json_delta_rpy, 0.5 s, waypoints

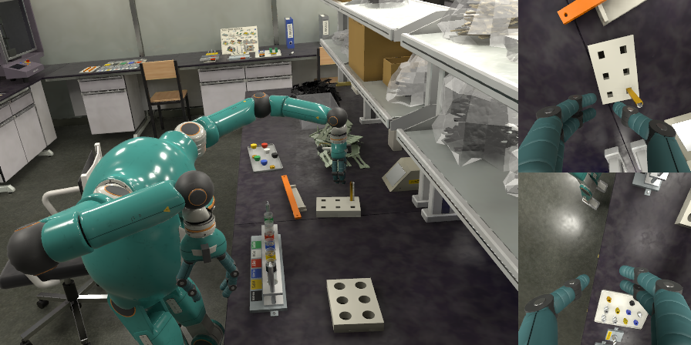R 360 -398 1100, 0 0 -100, 85 53 0, 42, tips 0 -30 146, 12 29 146, -12 29 147. L 523 456 959, 6 1 -100, 12 99 2, 23, tips 0 20 145, 12 -19 146, -12 -19 146. Base. Camera 713 -1073 1702, -29 86 -42, 96 28 -8

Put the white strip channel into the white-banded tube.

{"right": {"position": {"x": -0.1, "y": 0.8, "z": -0.2}, "rotation": {"roll": 0.2, "pitch": 0.2, "yaw": 0.0}, "thumb": {"thumb_x": 0.0, "thumb_y": 0.8, "thumb_z": -0.3}, "index": {"index_x": 0.0, "index_y": 0.1, "index_z": -0.1}, "middle": {"middle_x": 0.0, "middle_y": -0.1, "middle_z": 0.1}}, "left": {"position": {"x": 30.2, "y": 73.4, "z": -28.3}, "rotation": {"roll": -0.6, "pitch": -0.1, "yaw": 25.1}, "thumb": {"thumb_x": 0.0, "thumb_y": -0.6, "thumb_z": -0.1}, "index": {"index_x": 0.0, "index_y": 0.0, "index_z": -0.1}, "middle": {"middle_x": 0.0, "middle_y": 0.4, "middle_z": -0.1}}, "base": {"forward": 0.0, "left": 0.1, "turn_left": 0.0}}
